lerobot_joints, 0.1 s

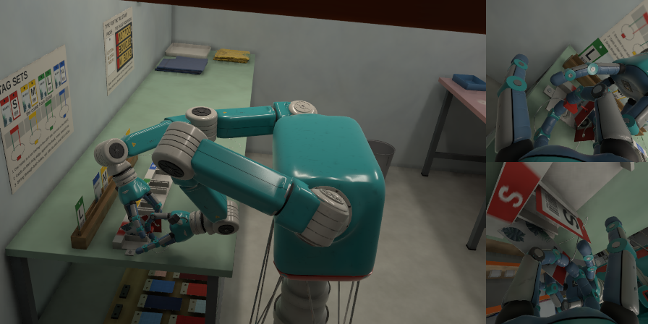R joints 98 6 -75 37 -58 99 53, 457 61 68, -52 18 -84, -85 -3 52, 0, tips 0 -6 112, 75 0 122, 0 6 111, -75 0 122. L joints 119 20 -127 132 -152 98 156, 459 104 65, 95 1 -32, 32 0 95, 2, tips 0 9 111, 76 0 122, 0 -7 111, -76 0 122. Torso joints 312. Base. Camera 224 1045 788, 0 -89 -46, -100 -4 8
{"right_j1.pos": 97.5, "right_j2.pos": 6.0, "right_j3.pos": -75.4, "right_j4.pos": 36.9, "right_j5.pos": -57.5, "right_j6.pos": 99.2, "right_j7.pos": 53.0, "right_grip.pos": 0, "right_thumb_x.pos": 0.0, "right_thumb_y.pos": -6.3, "right_thumb_z.pos": 111.6, "right_index_x.pos": 75.1, "right_index_y.pos": 0.0, "right_index_z.pos": 122.3, "right_middle_x.pos": 0.0, "right_middle_y.pos": 5.6, "right_middle_z.pos": 110.6, "right_ring_x.pos": -74.7, "right_ring_y.pos": 0.0, "right_ring_z.pos": 121.6, "left_j1.pos": 118.6, "left_j2.pos": 20.5, "left_j3.pos": -127.1, "left_j4.pos": 132.3, "left_j5.pos": -151.9, "left_j6.pos": 98.4, "left_j7.pos": 156.4, "left_grip.pos": 2, "left_thumb_x.pos": 0.0, "left_thumb_y.pos": 8.5, "left_thumb_z.pos": 110.6, "left_index_x.pos": 75.9, "left_index_y.pos": 0.0, "left_index_z.pos": 121.9, "left_middle_x.pos": 0.0, "left_middle_y.pos": -7.3, "left_middle_z.pos": 110.6, "left_ring_x.pos": -76.1, "left_ring_y.pos": 0.0, "left_ring_z.pos": 121.7, "t1.pos": 311.7, "forward.pos": 0.0, "left.pos": 0.0, "turn_left.pos": 0.0}

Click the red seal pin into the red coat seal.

{"right_j1.pos": 97.5, "right_j2.pos": 6.0, "right_j3.pos": -75.4, "right_j4.pos": 36.8, "right_j5.pos": -57.5, "right_j6.pos": 99.2, "right_j7.pos": 53.0, "right_grip.pos": 0, "right_thumb_x.pos": 0.0, "right_thumb_y.pos": 0.6, "right_thumb_z.pos": 106.5, "right_index_x.pos": 75.0, "right_index_y.pos": 0.0, "right_index_z.pos": 122.3, "right_middle_x.pos": 0.0, "right_middle_y.pos": -2.5, "right_middle_z.pos": 105.0, "right_ring_x.pos": -75.4, "right_ring_y.pos": 0.0, "right_ring_z.pos": 121.5, "left_j1.pos": 118.3, "left_j2.pos": 20.3, "left_j3.pos": -127.2, "left_j4.pos": 132.1, "left_j5.pos": -152.0, "left_j6.pos": 99.0, "left_j7.pos": 156.7, "left_grip.pos": 0, "left_thumb_x.pos": 0.0, "left_thumb_y.pos": 4.6, "left_thumb_z.pos": 107.0, "left_index_x.pos": 75.8, "left_index_y.pos": 0.0, "left_index_z.pos": 122.0, "left_middle_x.pos": 0.0, "left_middle_y.pos": -0.3, "left_middle_z.pos": 105.1, "left_ring_x.pos": -76.3, "left_ring_y.pos": 0.0, "left_ring_z.pos": 121.6, "t1.pos": 311.7, "forward.pos": -0.1, "left.pos": 0.0, "turn_left.pos": 0.0}
